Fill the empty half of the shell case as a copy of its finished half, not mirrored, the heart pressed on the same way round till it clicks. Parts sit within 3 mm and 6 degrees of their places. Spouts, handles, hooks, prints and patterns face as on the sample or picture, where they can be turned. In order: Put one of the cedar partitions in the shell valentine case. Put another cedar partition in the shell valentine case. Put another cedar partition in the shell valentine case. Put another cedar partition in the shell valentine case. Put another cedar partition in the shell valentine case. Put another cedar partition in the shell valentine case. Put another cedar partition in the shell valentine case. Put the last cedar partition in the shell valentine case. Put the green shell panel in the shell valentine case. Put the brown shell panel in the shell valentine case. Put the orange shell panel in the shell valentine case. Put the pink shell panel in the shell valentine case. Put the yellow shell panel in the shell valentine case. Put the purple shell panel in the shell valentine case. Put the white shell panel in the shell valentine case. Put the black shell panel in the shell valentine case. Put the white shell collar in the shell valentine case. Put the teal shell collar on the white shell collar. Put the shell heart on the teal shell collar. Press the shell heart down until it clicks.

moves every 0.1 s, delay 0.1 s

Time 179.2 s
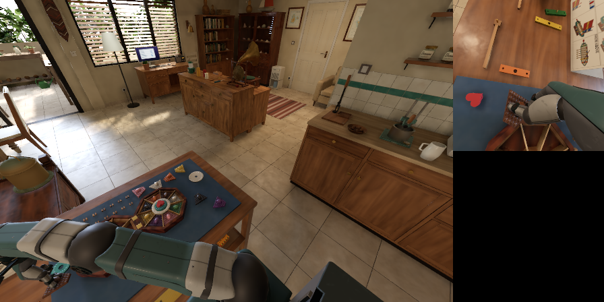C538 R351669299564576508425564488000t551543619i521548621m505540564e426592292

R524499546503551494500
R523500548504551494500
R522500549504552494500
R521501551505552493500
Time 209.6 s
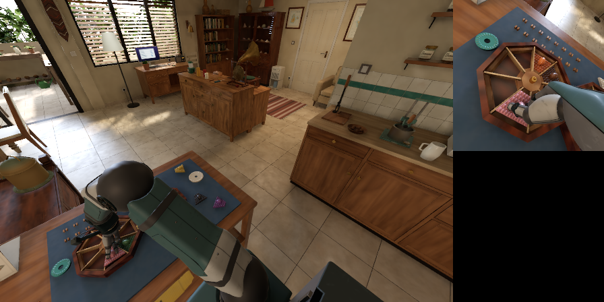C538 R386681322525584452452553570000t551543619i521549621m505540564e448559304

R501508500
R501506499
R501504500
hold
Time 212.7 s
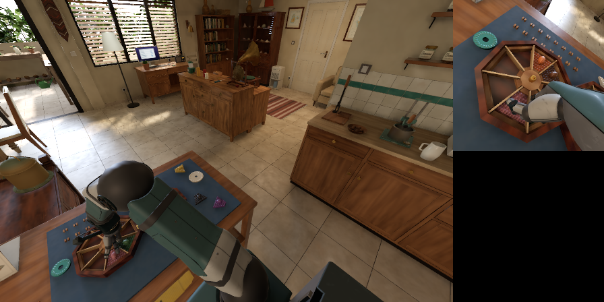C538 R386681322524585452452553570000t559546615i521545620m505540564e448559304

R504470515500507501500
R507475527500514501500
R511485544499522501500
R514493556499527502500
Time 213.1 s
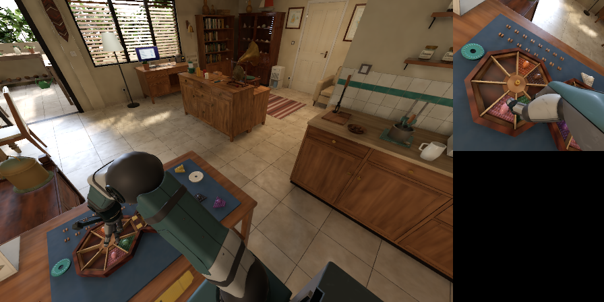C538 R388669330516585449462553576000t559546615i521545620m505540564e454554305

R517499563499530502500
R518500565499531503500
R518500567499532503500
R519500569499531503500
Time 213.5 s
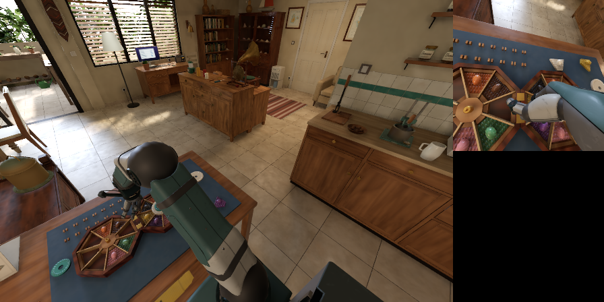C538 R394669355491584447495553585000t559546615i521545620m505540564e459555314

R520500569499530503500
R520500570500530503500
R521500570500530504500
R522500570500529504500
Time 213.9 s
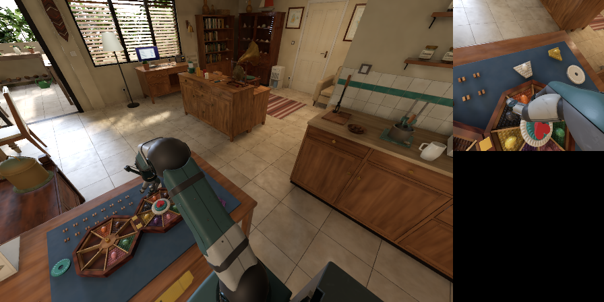C538 R401668383466582455529555579000t559546615i521545620m505540564e463560326

R523499570500529504500
R523499570500528504500
R524500570500527504500
R524500570500527504500
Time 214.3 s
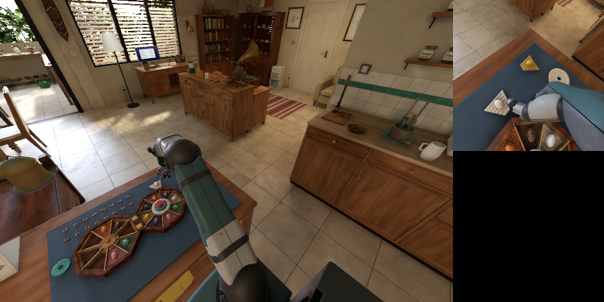C538 R408668408448580470552557564000t559546615i521545620m505540564e467569338

R524500568500526504500
R522501562500523504500
R517505547500518503500
R511510531501512502500
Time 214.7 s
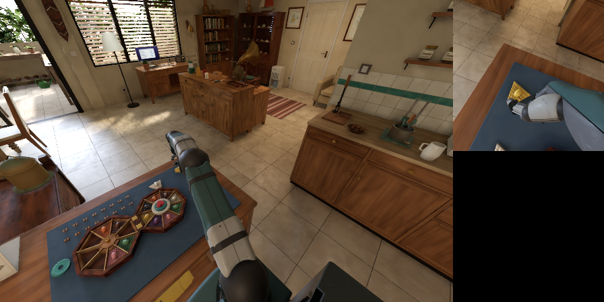C538 R418668437437577491568560541000t559546615i521545620m505540564e471586350

R506518516501506501500
R502523506
R500520502
R500513501
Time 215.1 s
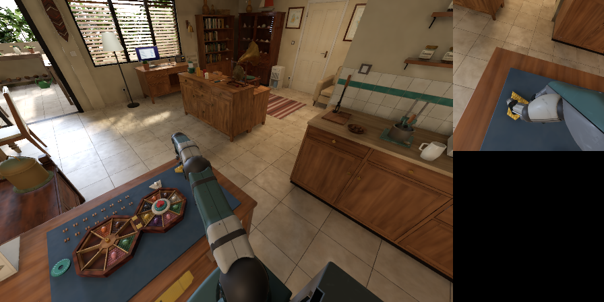C538 R421675445435576498571561534000t559546615i521545620m505540564e472598355

hold
hold
R500500500
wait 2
R501503500500501500500
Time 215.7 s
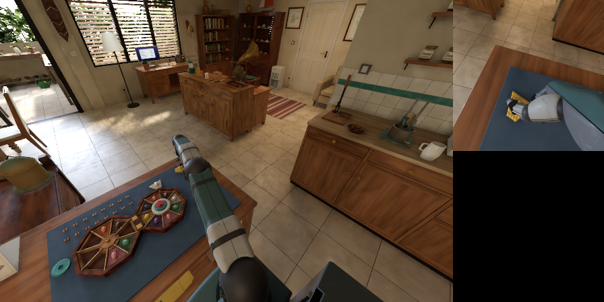C538 R421678446435576498571561534000t559546615i521545620m505540564e471600355

R501507500
R502513500500502500500
R502517501500502500500
R502519501
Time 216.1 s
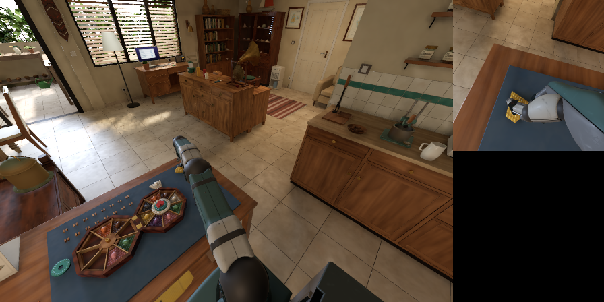C538 R421680446435576499572562533000t559546615i521545620m505540564e471601355

R501519501500501500500
R500515500
R500511500
R500506501
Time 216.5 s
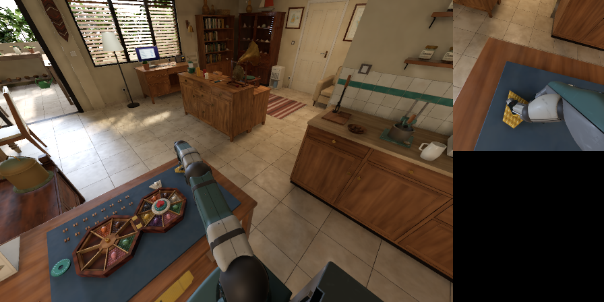C538 R422688446435576500572562531000t559546615i521545620m505540564e471606356

R500505501
R499504501i500504501
R498503501i500507503
Ri500511505
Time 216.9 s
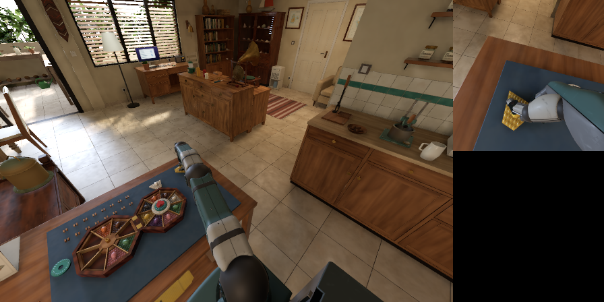C538 R422689447435576500572562532000t559546615i520541618m505540564e471609356

Ri500514506
R499503500i500517507
Ri501518507
Rt500499500i501504502
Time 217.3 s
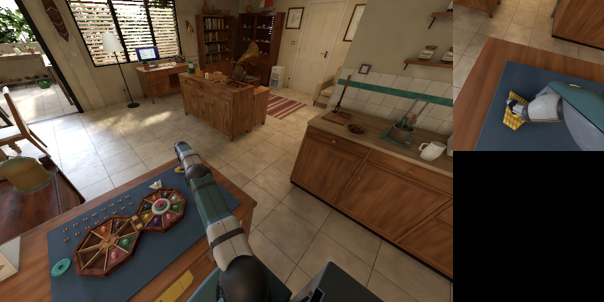C538 R421689447435576500572562532000t559546615i520544619m505540564e471609357

Rt500498500i500502501
hold
Rt500499500
Rt500501500
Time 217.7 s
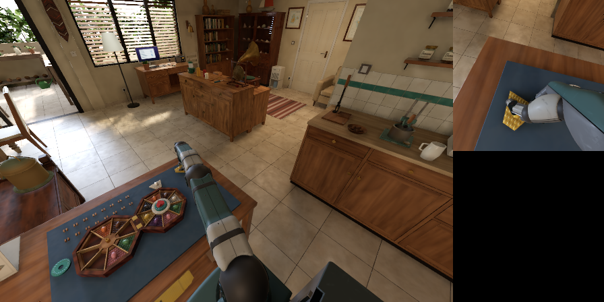C538 R421689447435576500572562532000t559544615i520542618m505540564e471609356

hold
Ri500503501
Rt494503501i500504502
hold
Rt494503501i500504502
Rt494502501
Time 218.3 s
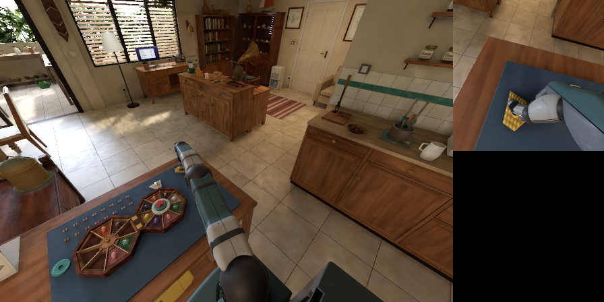C538 R421689447435576500572562532000t556546615i520542617m505540564e471609356

Rt494502501
hold
Rt494502501
hold
hold
Rt496501501
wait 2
R499502499
R499501499
R500498499
R500494499
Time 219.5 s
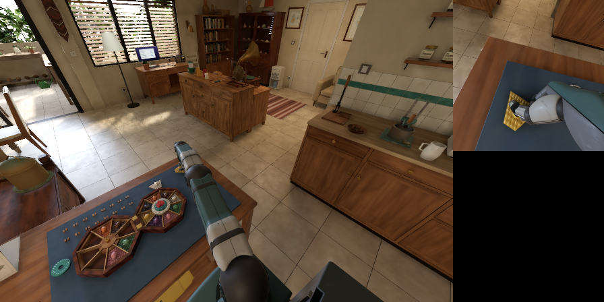C538 R421689447435576500572562531000t552547616i520543618m505540564e471610356

R500489499
R499486500i500498500
R500485500i500498500
R500487500
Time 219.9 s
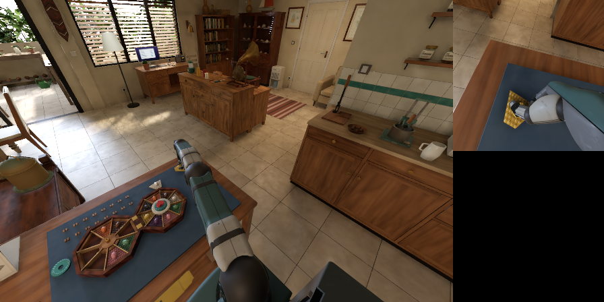C538 R421685447435576500572562531000t551548616i520545620m505540564e471606356

R500492500i500498500
hold
Ri500498499
hold
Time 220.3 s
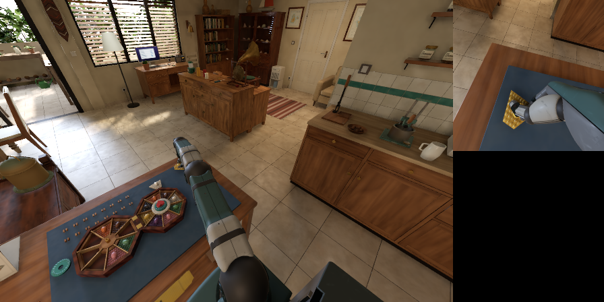C538 R421682447435576500572562531000t551548616i520544620m505540564e471604356

R500499500
R500496500
R500491500
R500478500
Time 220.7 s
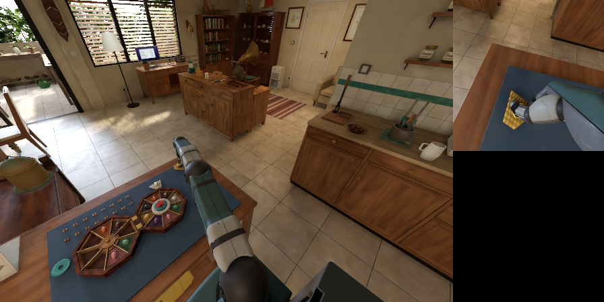C538 R421681447435576500572562531000t551548616i520544619m505540564e472604356

R499467498500499500500
R495463491500494499500
R489466481501488498500
R478478464501477497500
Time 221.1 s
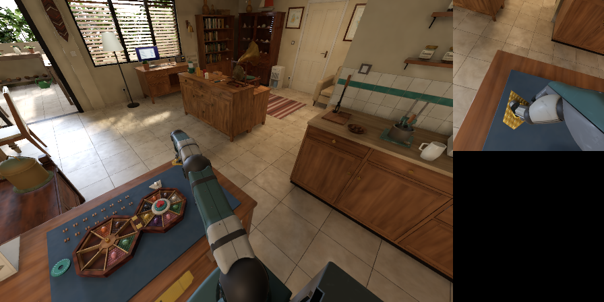C538 R420668444436576497571561535000t551548616i520544619m505540564e472596354

R469490449502467495500
R464498438502459494500
R463500434503456494500
R464501433503455494500
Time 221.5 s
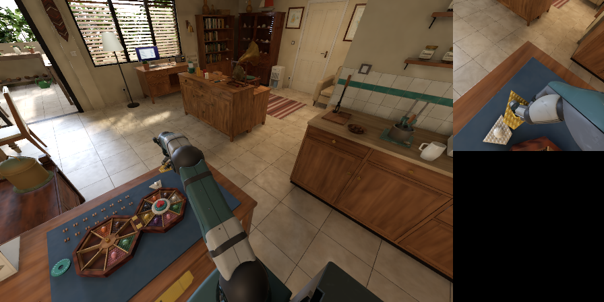C538 R408665422449581471550555567000t551548616i520544619m505540564e467580345

R465502433503454494500
R466502434503454494500
R467501435503454494500
R469500436503454494500
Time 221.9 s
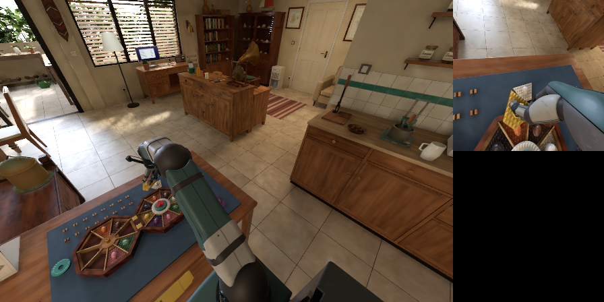C538 R395666394483586452502549587000t551548616i520544619m505540564e461570334

R469501438503453495500
R469501440504453495500
R470501442504453495500
R471501444504453496500
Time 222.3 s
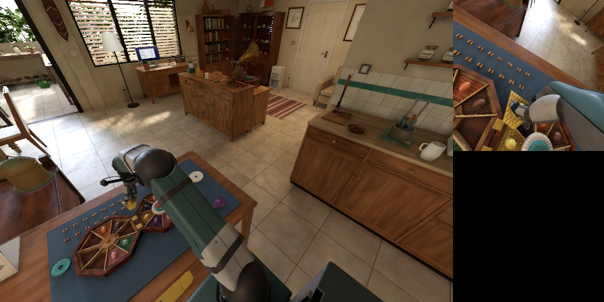C538 R386666373516588456456546577000t551548616i520544619m505540564e453567324

R470500446504453496500
R469500448504453496500
R468500449504453496500
R467501450504454497500
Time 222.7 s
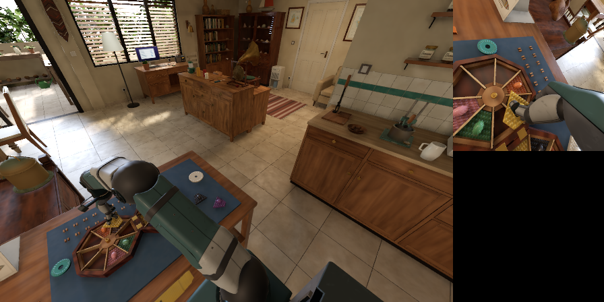C538 R373666349545588487417547530000t551548616i520544619m505540564e446568314

R465500451504454497500
R465500454504455498500
R466500457504458498500
R473502466503466499500
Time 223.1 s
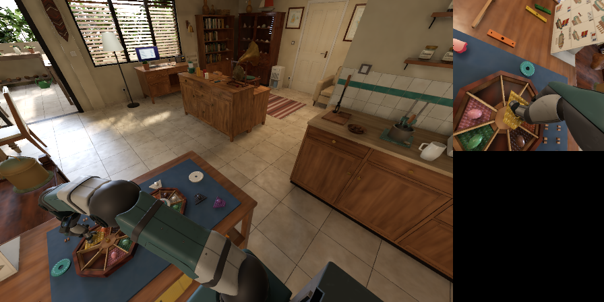C538 R359666332546586523417550477000t551548616i520544619m505540564e437573304

R481505476502477499500
R490511488501488500500
R496517496
R499517500500499500500
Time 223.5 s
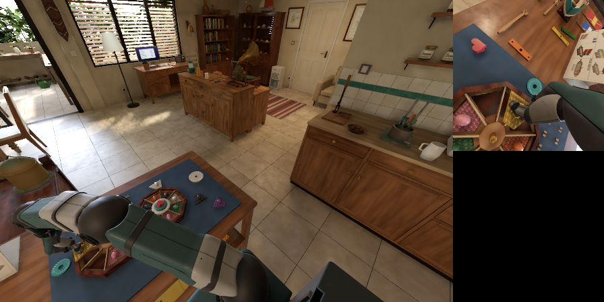C538 R351669324538584538427552456000t551548616i520544619m505540564e432580299

R500511500
R501505500
R501501500
hold
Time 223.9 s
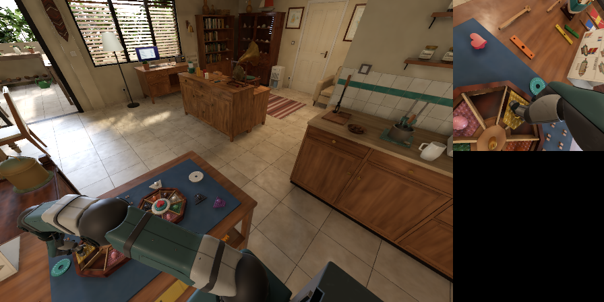C538 R351673324538584538428553455000t551548616i520544619m505540564e431583299

hold
R500507499500499500500
R500513498500498500500
R501515498
R501512499500499500500
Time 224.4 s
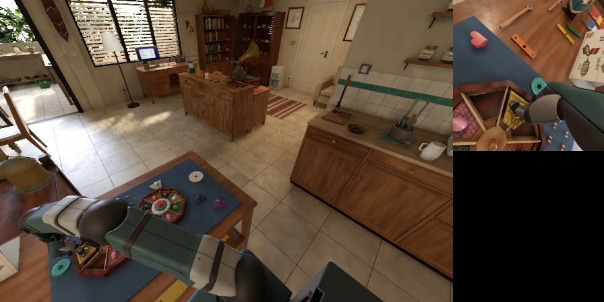C538 R351675324538584538428553455000t551548616i520544619m505540564e430584299

R501508500
R501504501
R501502502
R502502502
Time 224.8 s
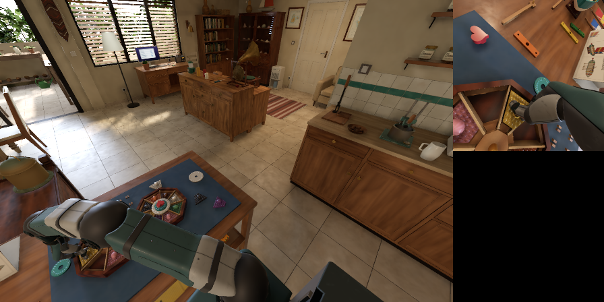C538 R352680323537584539429553454000t551548616i520544619m505540564e430585299

R502504501
R501506501
R500508500
R499507500
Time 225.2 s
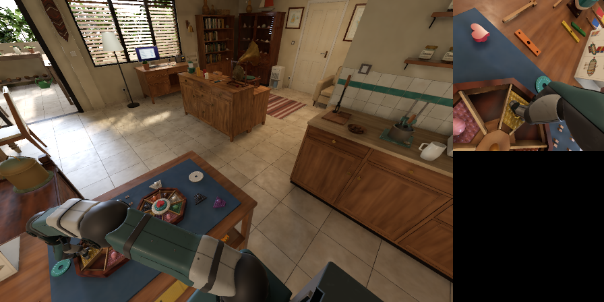C538 R352681324537584539429553454000t551548616i520544619m505540564e430586299

R500506500
hold
hold
R500501501
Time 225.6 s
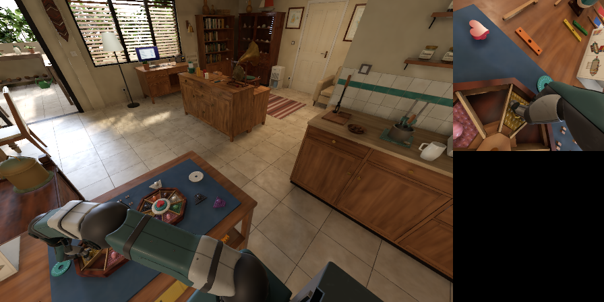C538 R352683324537584539429553454000t551548616i520543619m505540564e429587299

hold
hold
Ri500501500
Ri500502500
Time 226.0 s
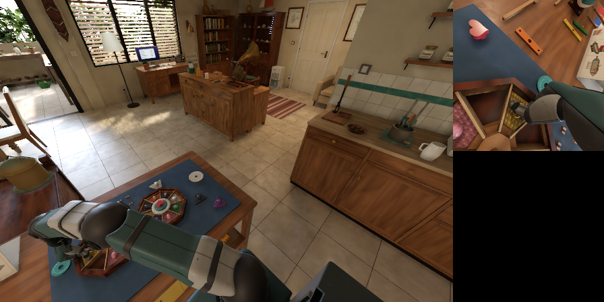C538 R352684324537584539429553454000t551548616i520543619m505540564e429587299

Rt497500501i501503501
Ri501503501
Ri501501501
Ri500499500
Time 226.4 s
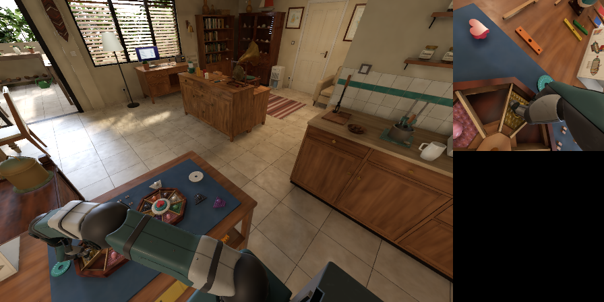C538 R352684324537584539429553454000t551549616i520546620m505540564e429587299

Rt506489502
Rt518481499i500497499
Rt520474498i500497498
Rt523473494i500499499
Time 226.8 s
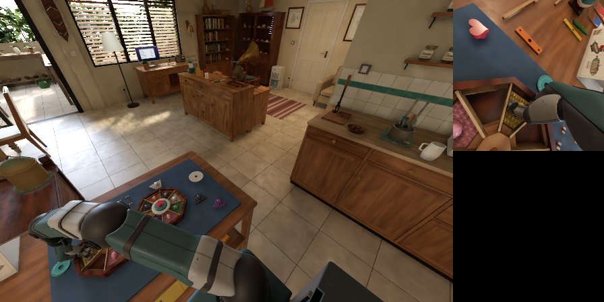C538 R352684324537584539428553454000t555544617i520545620m505540564e429587299

Rt528475487i500501500
Rt531483481i500503501
Rt508507494i500502501
Rt484521507
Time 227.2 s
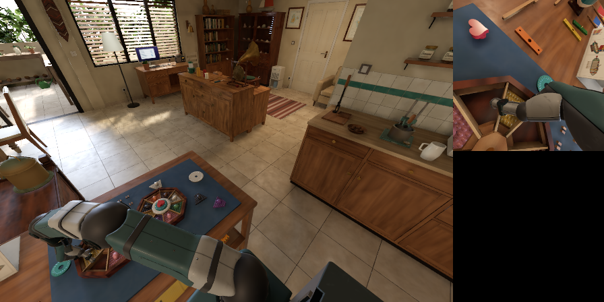C538 R352684324537584539428553454007t584520606i520545619m505540564e429587299

Rt474522512
Rt478515508i500499500
Rt488509503
R500501500t486510501
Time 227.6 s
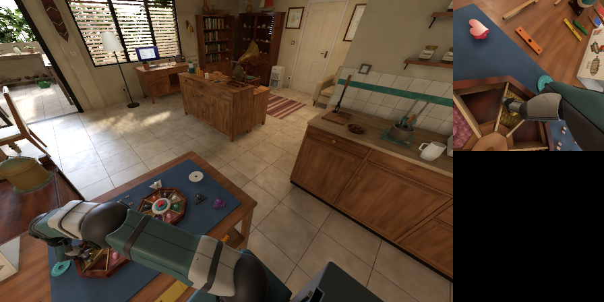C538 R352684324537584539429553454000t568539613i520546620m505540564e429587299

Rt491507500
Rt497502500
Rt500500499
Rt500501498
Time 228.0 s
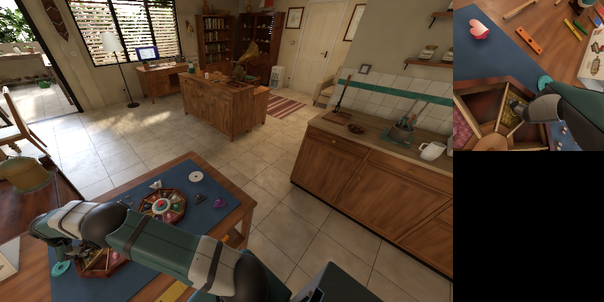C538 R352684324537584539429553454000t555548615i520545620m505540564e429587299

Rt500501498
hold
Rt500500498
R499500501t501499501
R498499502t503498502
